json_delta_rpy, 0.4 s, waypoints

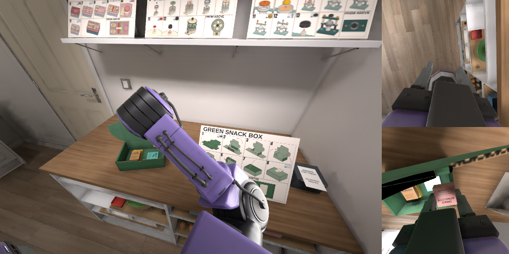R 528 -436 136, -1 0 -100, -81 -59 1, 49. L 484 112 166, 34 0 -94, -1 -100 0, 60. Base. Head -59 36. Camera 95 -75 618, 42 -69 -59, -86 -52 0

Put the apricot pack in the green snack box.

{"right": {"position": {"x": 37.5, "y": 32.2, "z": -11.8}, "rotation": {"roll": 0.2, "pitch": -0.4, "yaw": 1.4}, "grip": 0.46}, "left": {"position": {"x": 0.0, "y": 0.1, "z": -0.1}}}
